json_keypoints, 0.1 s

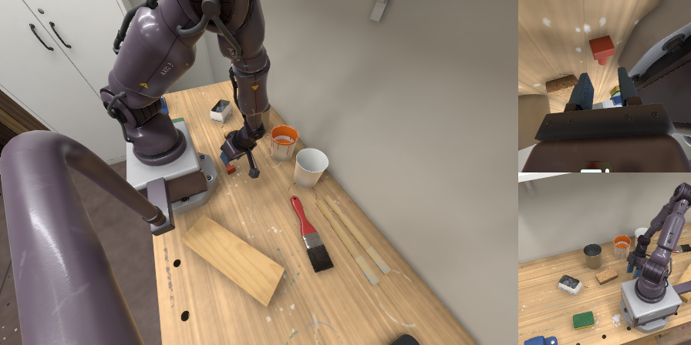R 177 -7 67, -35 39 -85, -92 -33 23, 41. Camera 101 -413 517, 25 54 -80, 91 -41 0
{"arm": {"points": [219.2, -53.4, 169.6, 205.0, 3.0, 60.3, 149.1, -17.2, 74.1]}}

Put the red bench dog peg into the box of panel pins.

{"arm": {"points": [219.1, -85.5, 161.2, 212.7, -11.9, 61.0, 151.3, -34.6, 70.0]}}
